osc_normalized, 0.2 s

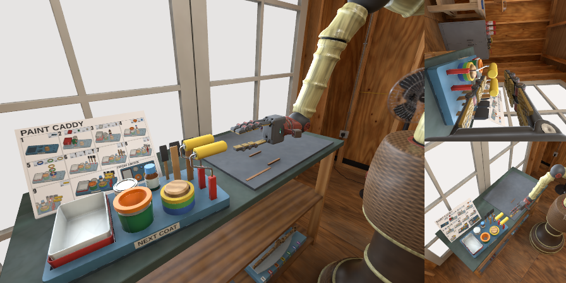R 435 546 1060, 13 99 0, 1 0 100, 46. Base. Camera 46 945 1278, 74 -55 -38, -61 -79 -4

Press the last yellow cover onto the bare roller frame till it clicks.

[-0.018, -0.161, 0.080, 0.008, -0.011, 0.007, -0.31, 0.000, 0.000, 0.000]
